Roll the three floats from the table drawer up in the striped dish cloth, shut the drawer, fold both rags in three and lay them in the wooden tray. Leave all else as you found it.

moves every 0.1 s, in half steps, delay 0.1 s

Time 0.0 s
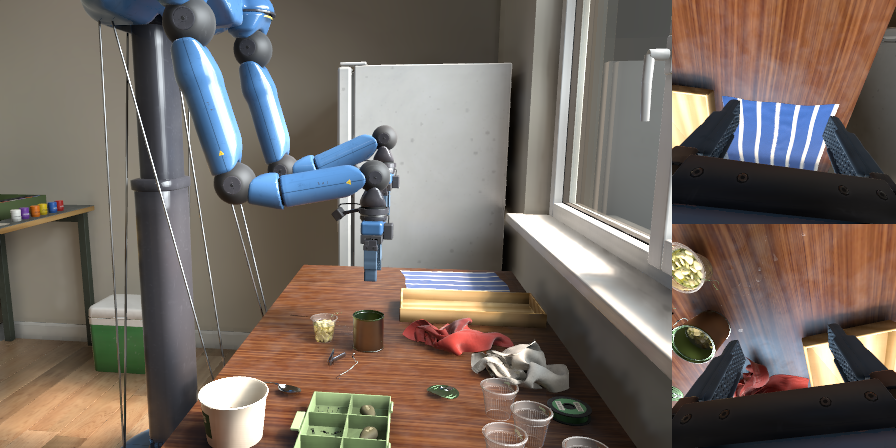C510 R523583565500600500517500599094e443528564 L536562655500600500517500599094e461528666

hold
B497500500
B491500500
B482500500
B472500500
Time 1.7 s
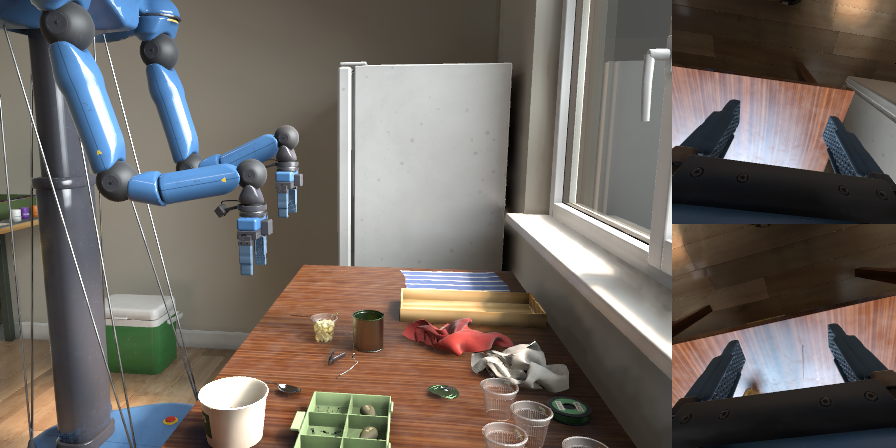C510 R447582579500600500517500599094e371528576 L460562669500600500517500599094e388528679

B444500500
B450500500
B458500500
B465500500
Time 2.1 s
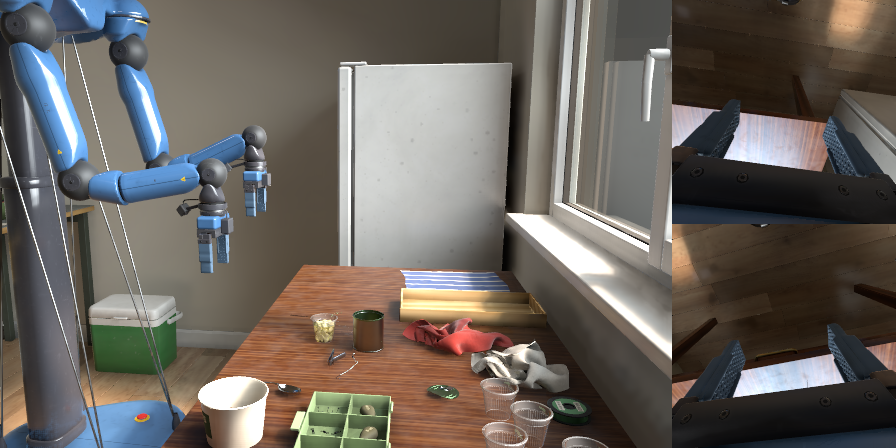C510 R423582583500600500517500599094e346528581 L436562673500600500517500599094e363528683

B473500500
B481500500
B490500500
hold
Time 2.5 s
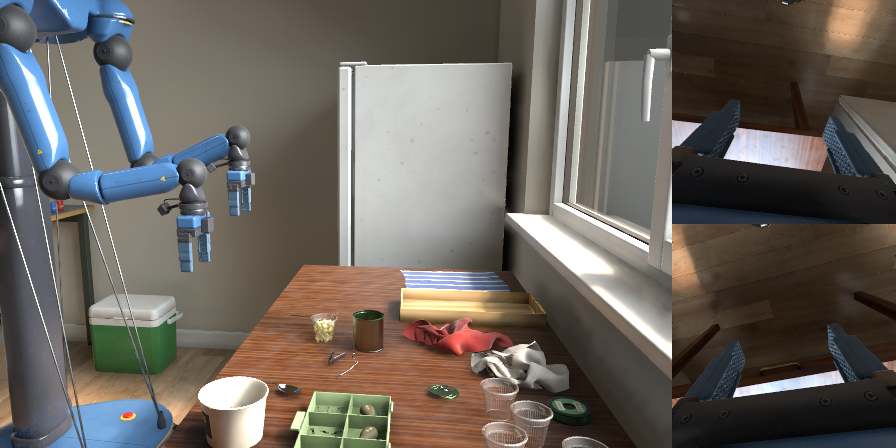C510 R412582585500600500517500599094e333528583 L425562675500600500517500599094e350528686

hold
B500500500
R500506500 L500506500
R496512502e500514500 L496512502e500514500
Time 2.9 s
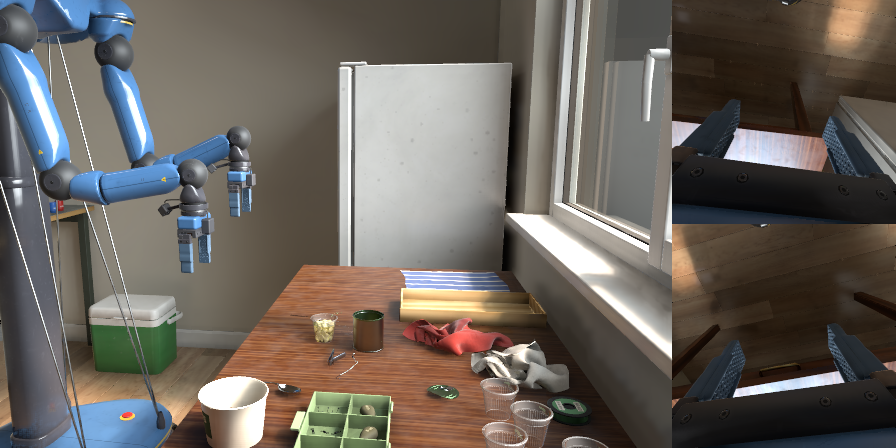C510 R413583585500600500517500599094e333528583 L426563675500600500517500599094e350528686

R496520502e500526500 L496520500e500526500
R500530500e500536500 L500530500e502536499
R502540499e500540500 L502540499e500540500
R502548499e500542500 L502548499e498542501
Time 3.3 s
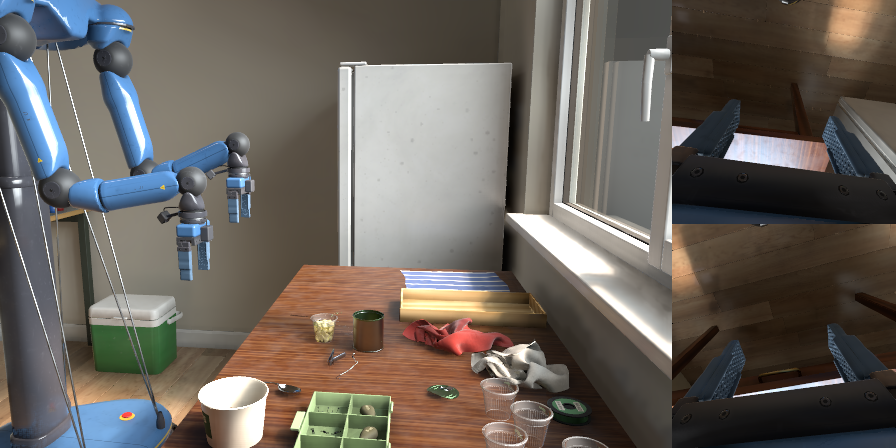C510 R412590585500600500517500599094e333535583 L425570675500600500517500599094e350535686

R500552500e500540500 L500552500e496542502
R500544500e500540500 L500546500e498540501
R498538501e500540500 L498538501e500540500
R498538501e500540500 L498536501e500540500
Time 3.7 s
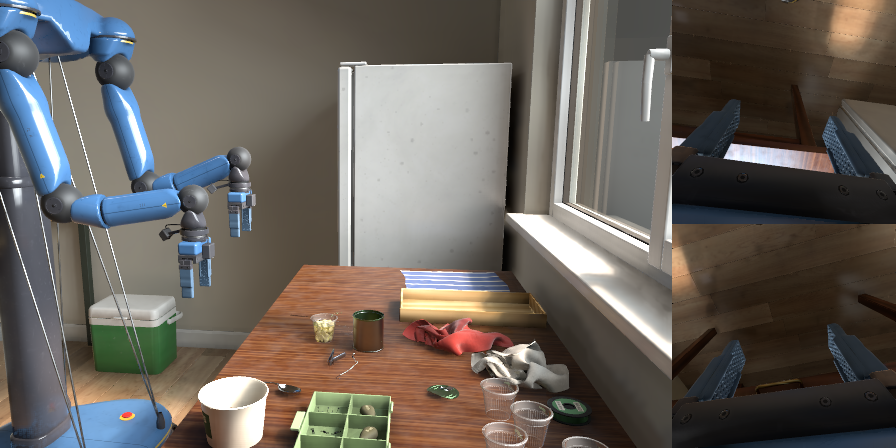C510 R413599585500600500517500599094e333542583 L425579675500600500517500599094e349542686

R499540498e498540501 L500540500e500540500
R500538500e500540500 L500538500e500540500
R500540500e500540500 L500540500e500540500
R500538500e500540500 L500538500e500540500
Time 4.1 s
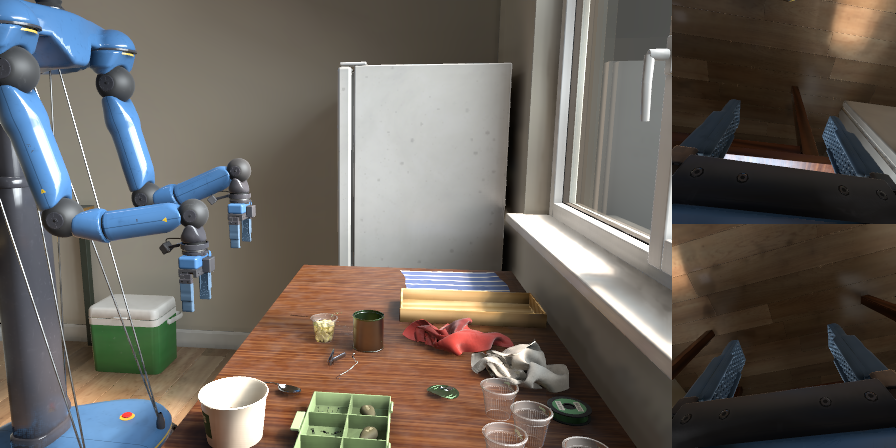C510 R412608585500600500517500599094e333551583 L425588675500600500517500599094e349551686

R500538500e500540500 L500540500e500540500
R500536500e500540500 L500538500e500540500
R500540500e500540500 L500538500e500540500
R500542500e500540500 L500540500e500540500
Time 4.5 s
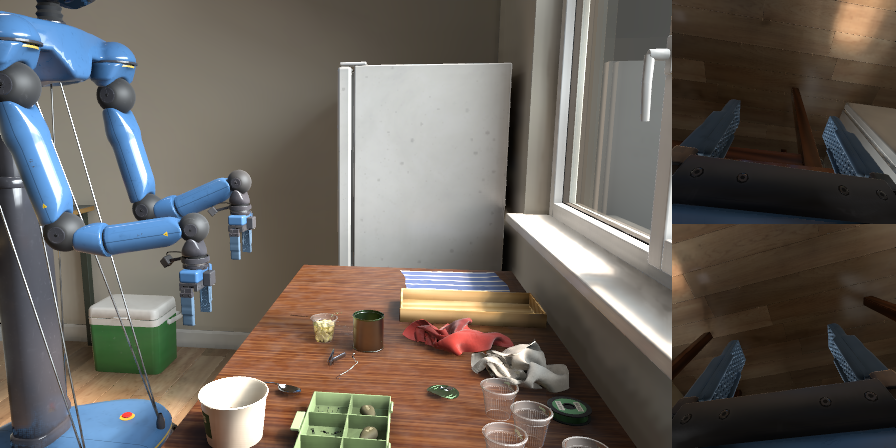C510 R412617585500600500517500599094e333560583 L425597675500600500517500599094e349560686

R500538500e500540500 L500538500e500540500
R500536500e500540500 L498538501e500540500
R500540500e500540500 L500540500e498540501
R500540500e500540500 L500540500e500540500
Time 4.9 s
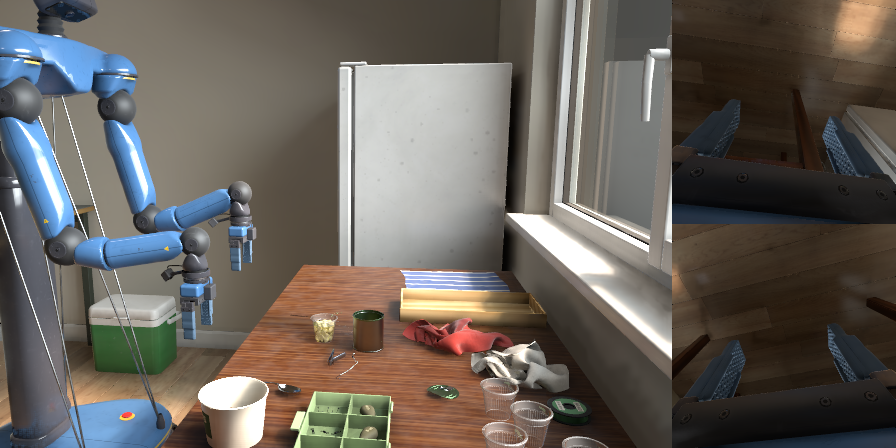C510 R413628585500600500517500599094e333571583 L425607675500600500517500599094e349571686

R500538500e498540501 L500538500e500540500
R500538500e498540501 L500538500e500540500
R498538501e498540501 L500538500e500540500
R498538501e498540501 L500538500e500540500
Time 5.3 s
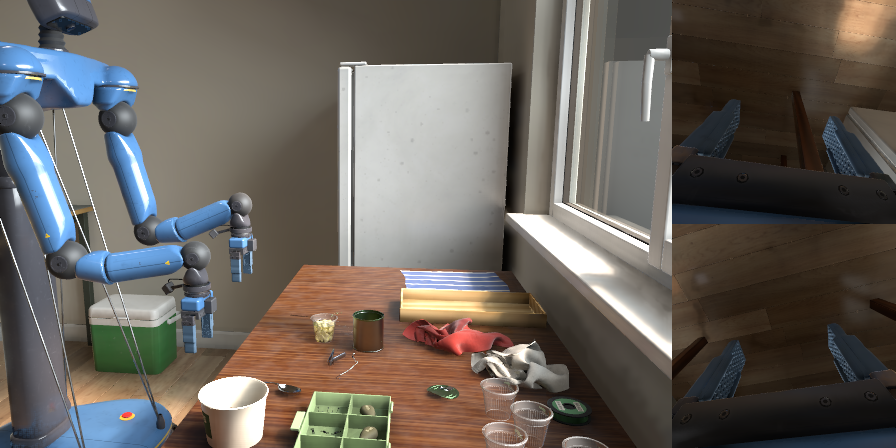C510 R413635585500600500517500599094e333577583 L425615675500600500517500599094e349578686

R500534500e500540500 L500534500e500540500
R500526500e500538500 L500526500e502538499
R500516500e500526500 L500516500e502526499
hold
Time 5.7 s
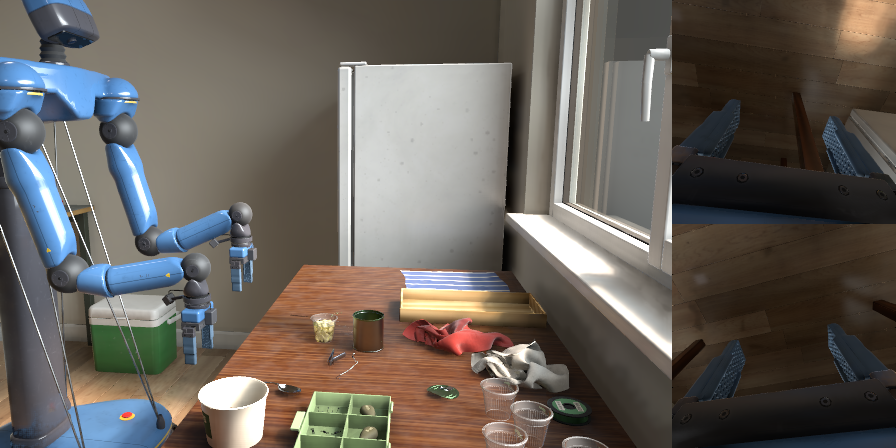C510 R412642585500600500517500599094e333586583 L425622675500600500517500599094e350587686

hold
hold
hold
R506504499501502497500
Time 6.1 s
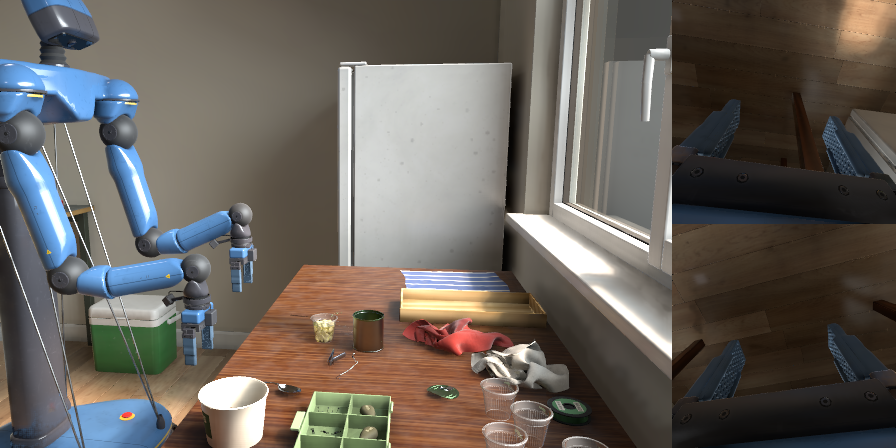C510 R412642585500600500517500599094e333587583 L425622675500600500517500599094e350588686

R513508499501506493497
R517512499500510489500
R521514497501512487494
R530516498503516483500
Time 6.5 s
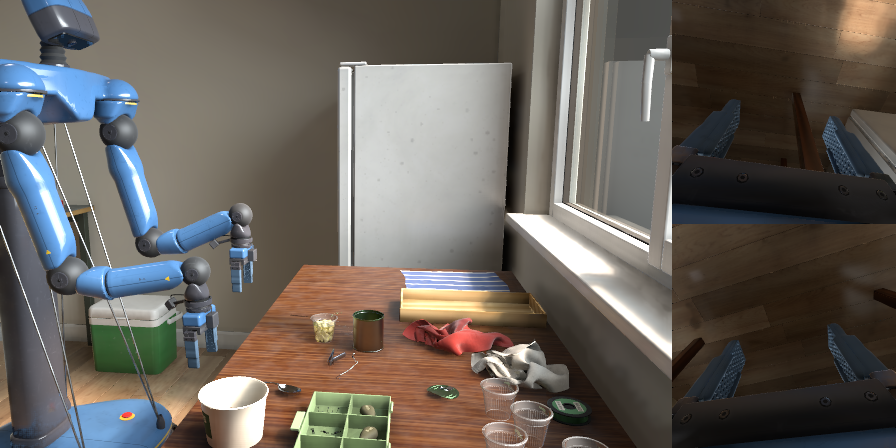C510 R415644585506600500522499598094e332588583 L425622675500600500517500599094e350588686

R536516497504518479496
R540518496505520476500
R541518495506524473496
R541514495508524473500
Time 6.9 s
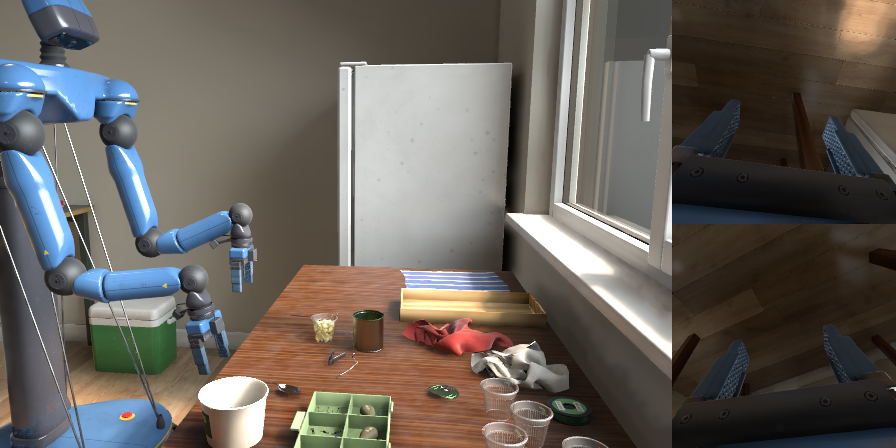C510 R424648584522597501535490593081e331588583 L425622675500600500517500599094e350588686

R539512494508524474497
R539510494510524474500
R538506492509522472496
R536502493509522472500
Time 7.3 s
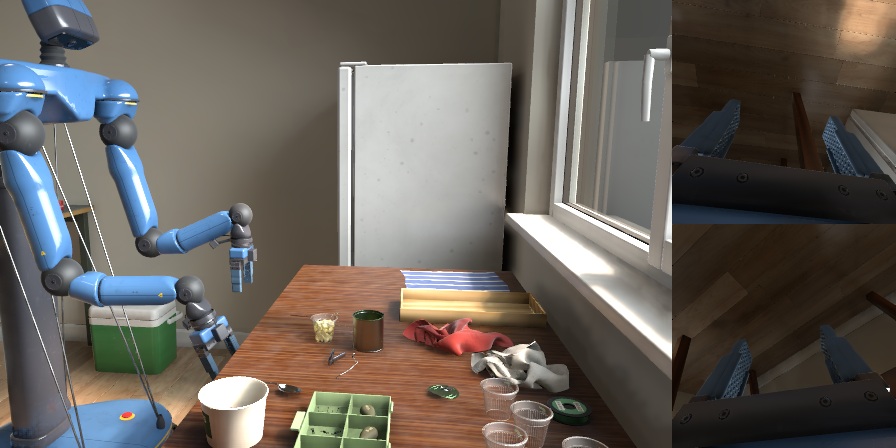C510 R433651582542591502549476584074e329588582 L425622675500600500517500599094e350588686

R533502494512522473497
R532500493513522475500
R528496490515520474496
R526494491514520472500
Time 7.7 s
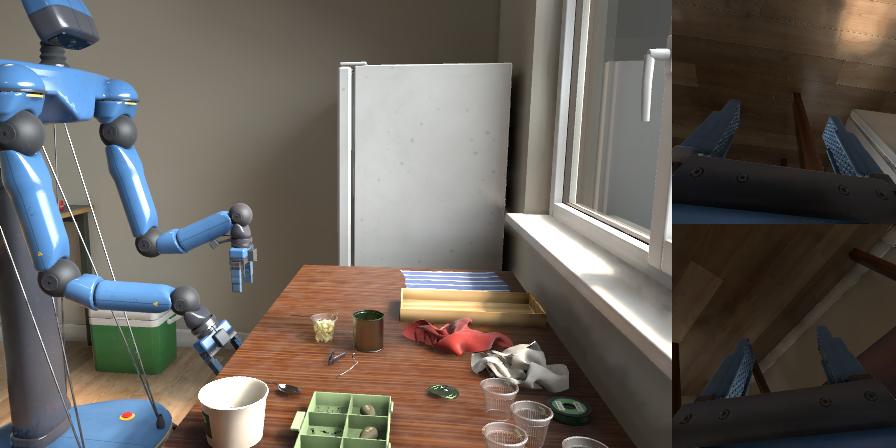C510 R440651581559580501555458572067e327589582 L425622675500600500517500599094e350588686

R526492489514520472497
R524490489515520474500
R519488489517518473496
R515486489517518473500
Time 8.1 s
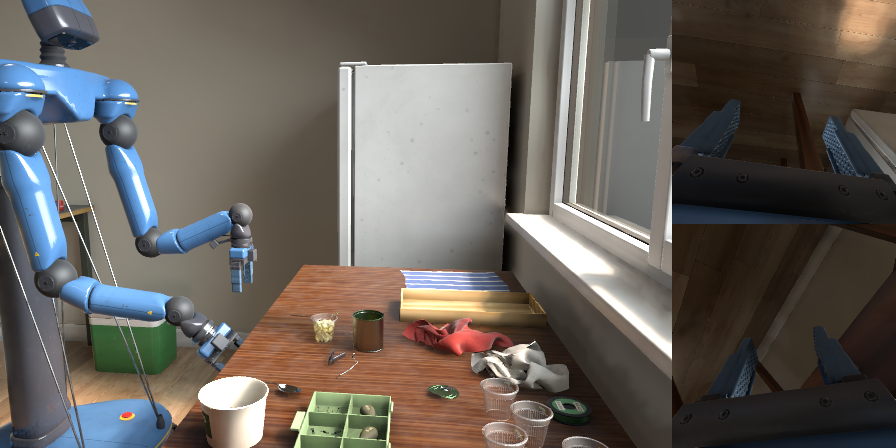C510 R446649578577564499554436556060e324589582 L425622675500600500517500599094e350588686

R514482487517518473497
R512480488518516472500
R510480487518514472496
R507480486518514472500
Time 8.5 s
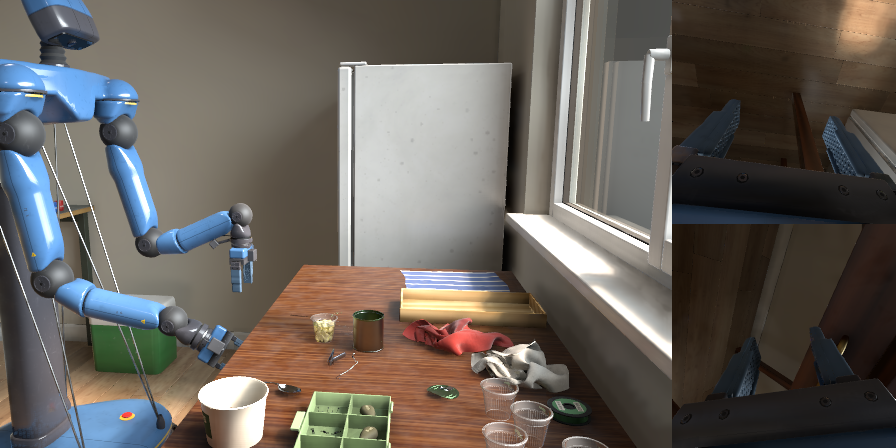C510 R449645576587549497546421541053e323589582 L425622675500600500517500599094e350588686

R502478486519514474496
R498476486518514472500
R495476485520512471497
R494474485520512471500
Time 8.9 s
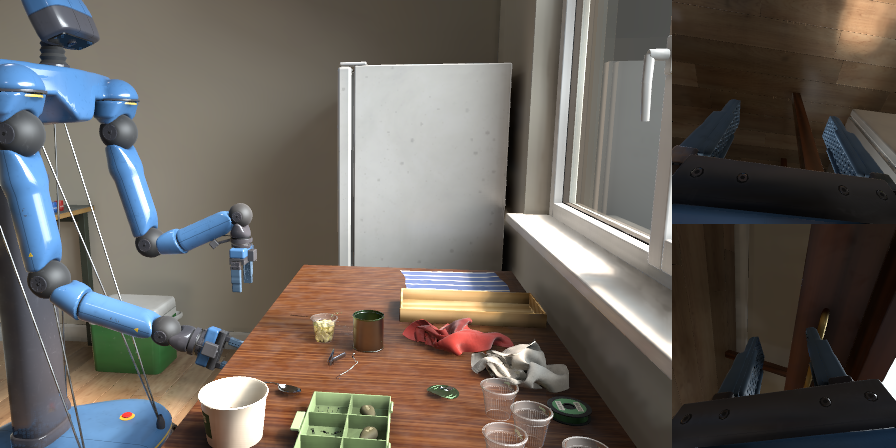C510 R449640572595531493531408524046e321590582 L425622675500600500517500599094e350588686

R491472484518510472497
R487474486517508475500
R486476489515506476500
R487480490514504478500
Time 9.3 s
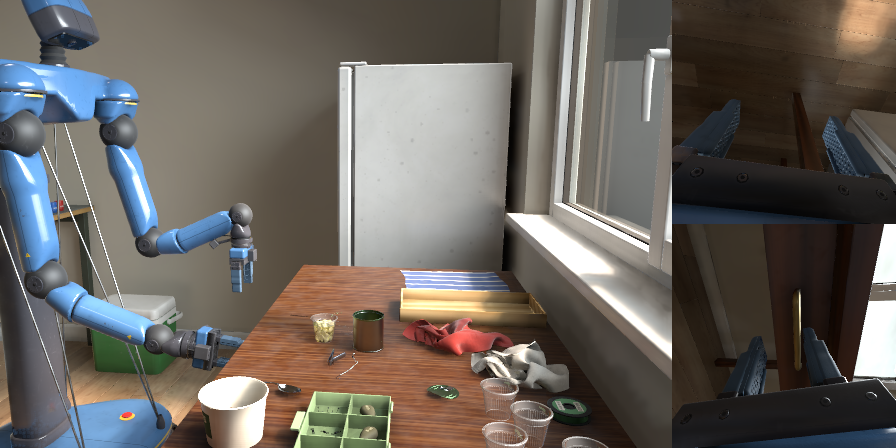C510 R447635569599512489513401509043e319590582 L425622675500600500517500599094e350588686

R490484491512504484497
R492488492508504488500
R494490496505502491500
R497494497
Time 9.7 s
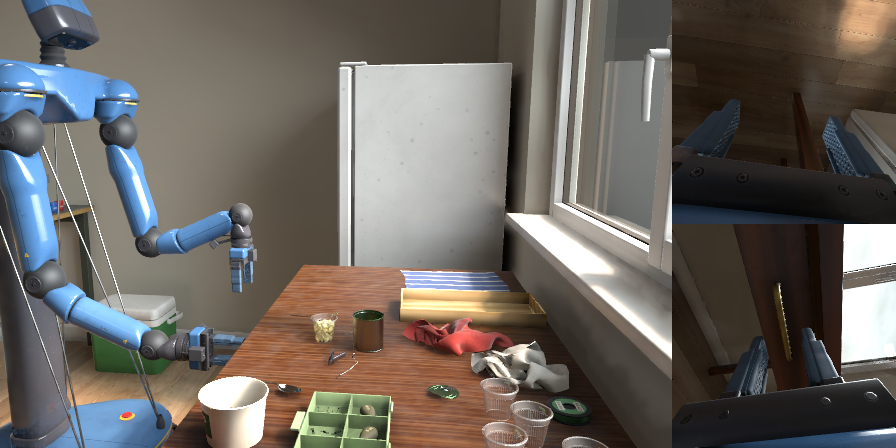C510 R445631568599501487501400501040e318590582 L425622675500600500517500599094e350588686

hold
hold
hold
R519500498
R541502493500500500496
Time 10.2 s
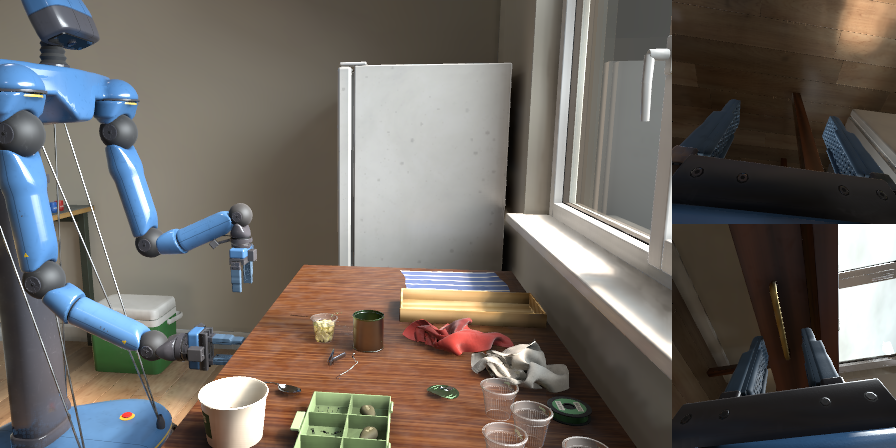C510 R445631567599500487500400500040e319590581 L425622675500600500517500599094e350588686

R555504491
R559504489500500500494
R556502488
R544502491
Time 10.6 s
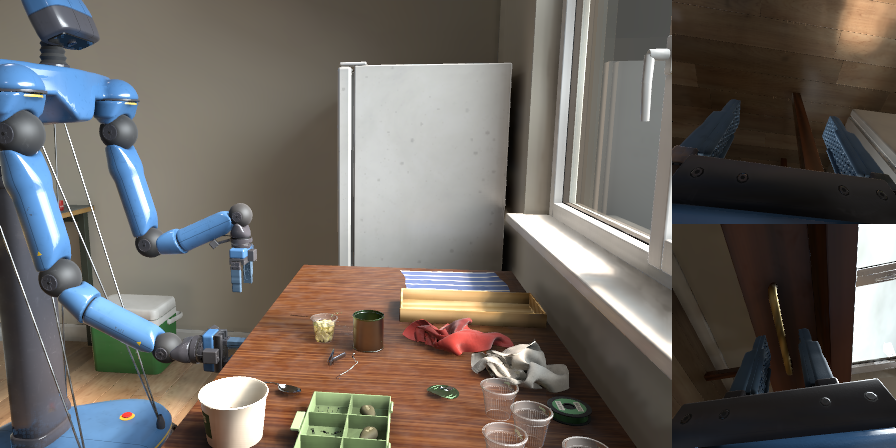C510 R455632565599500487500400500034e330588580 L425622675500600500517500599094e350588686

R524500496
hold
R500500500
R498500501500500500466
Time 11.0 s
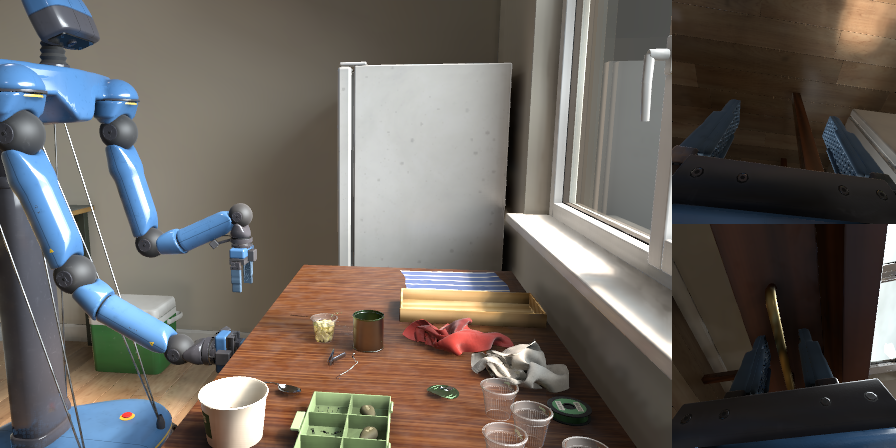C510 R462632564599500487500400500034e338586579 L425622675500600500517500599094e350588686

hold
hold
hold
hold
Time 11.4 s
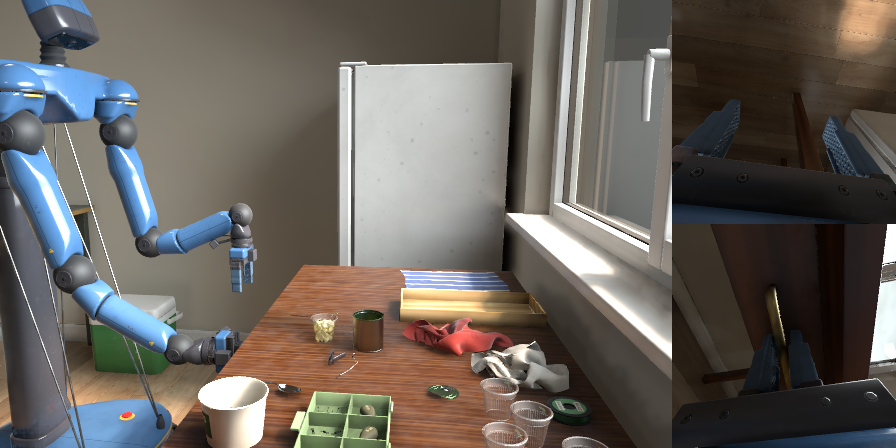C510 R462632564599500487500400500011e338586579 L425622675500600500517500599094e350588686

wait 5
R500494500
hold
hold
R494492501
R486492502
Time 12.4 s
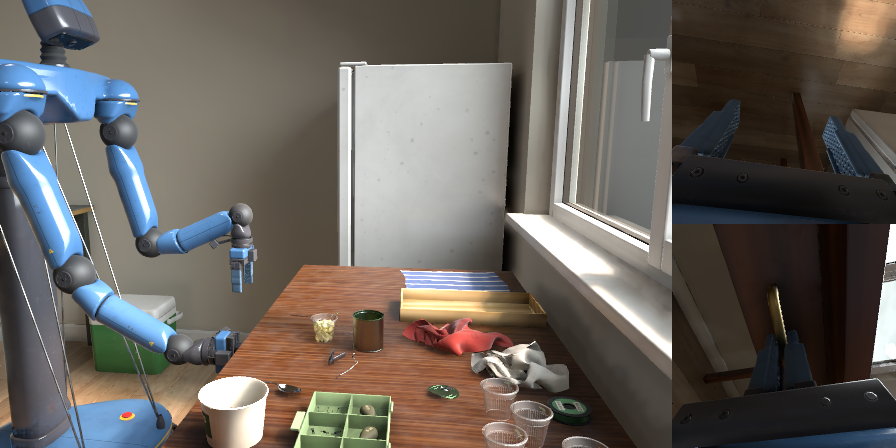C510 R461632564599501487501400500010e338586579 L425622675500600500517500599094e350588686

R473492503
R458492508
R442492508 L494496501
R436492509
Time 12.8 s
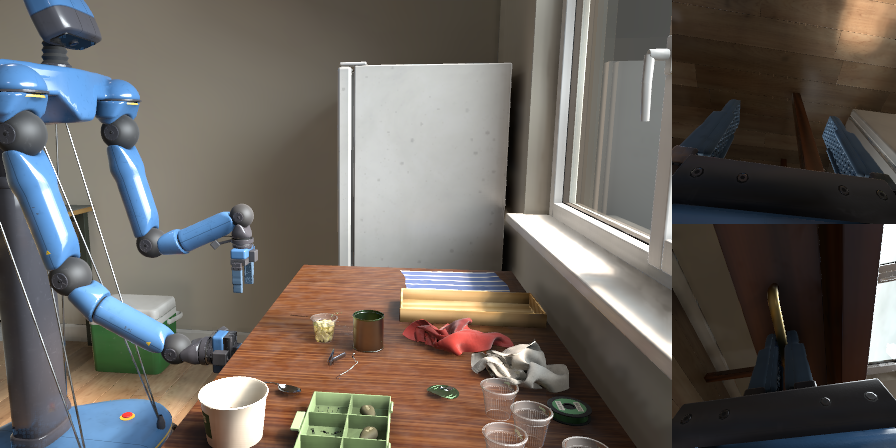C510 R459632565599501487501400500010e333587580 L426623675500600500517500599094e350588686

R432492510
R428492510
R426492511
R426492511
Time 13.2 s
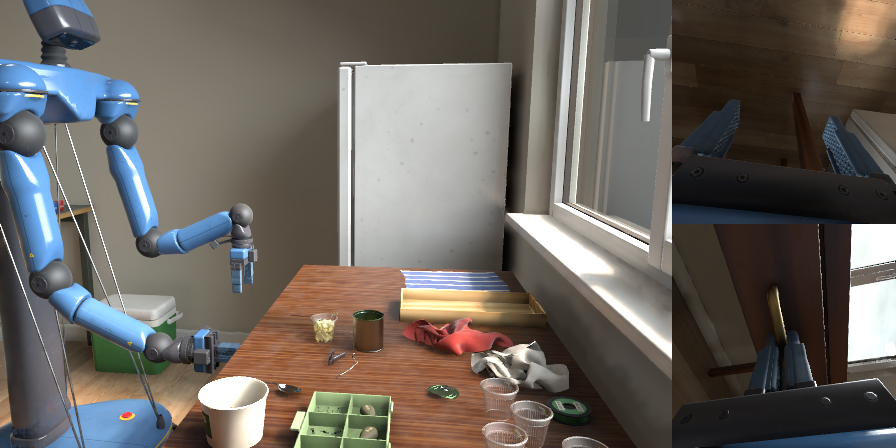C510 R445632566599501487501400500010e316590582 L426622675500600500517500599094e350588686

R424492512
R424492512
R426492511
R426492511
